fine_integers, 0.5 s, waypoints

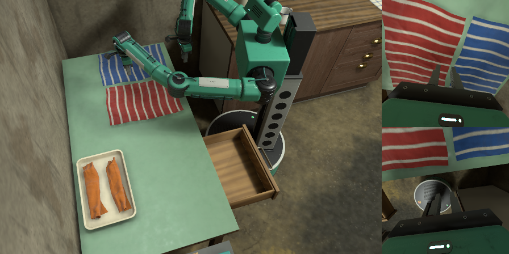R 438 -107 941, 0 -1 -100, 31 -95 1, 23. L 744 -6 941, -1 -1 -100, 31 -95 1, 26. Base. Camera 470 1272 2139, -4 -60 -80, -100 3 2
43785,-10676,94096,30932,4881,-6,2268,74351,-637,94069,30942,4875,-165,2571,0,0,0

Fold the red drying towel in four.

43799,-10762,94077,30940,4880,-8,2268,74360,-665,94043,30950,4876,-167,2571,2076,-1048,-157
